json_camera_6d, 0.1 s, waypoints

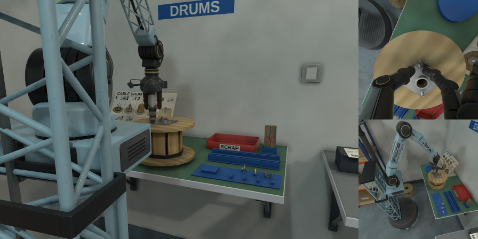R -115 -17 1145, 0 97 25, -8 -25 96, 17, tips 0 -19 176, 30 124 157, 0 21 181, -30 125 157. Base. Camera 1231, -1 -98 -20
{"arm": {"position": [-0.115, -0.017, 1.145], "rotation": [-0.996, 0.023, -0.082, -0.085, -0.253, 0.964], "gripper": 0.017, "thumb": [0.000, -0.019, 0.176], "index": [0.030, 0.124, 0.157], "middle": [0.000, 0.021, 0.181], "ring": [-0.030, 0.125, 0.157]}, "base": [0.000, 0.000, 0.000]}

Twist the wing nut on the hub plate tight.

{"arm": {"position": [-0.112, -0.013, 1.139], "rotation": [-0.997, 0.022, -0.076, -0.079, -0.245, 0.966], "gripper": 0.003, "thumb": [0.000, -0.019, 0.176], "index": [0.030, 0.123, 0.158], "middle": [0.000, 0.006, 0.177], "ring": [-0.030, 0.124, 0.158]}, "base": [0.000, 0.000, -0.001]}
